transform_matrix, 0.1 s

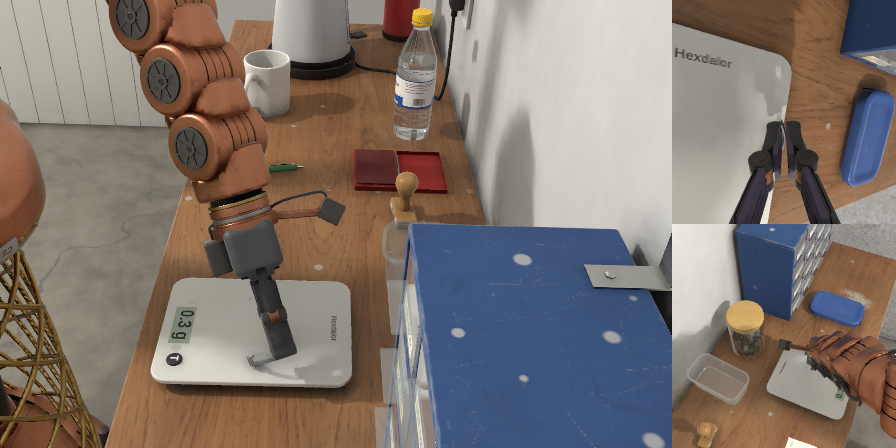R 552 253 57, 54 -11 -84, 73 -45 52, 3. Camera 975 -112 628, -56 58 -59, 70 71 3
matrix: 0.431 0.725 0.537 0.552 0.887 -0.449 -0.105 0.253 0.165 0.521 -0.837 0.057; gripper: 0.003

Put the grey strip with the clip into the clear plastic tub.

matrix: 0.437 0.776 0.455 0.555 0.890 -0.447 -0.093 0.255 0.131 0.445 -0.886 0.055; gripper: 0.000
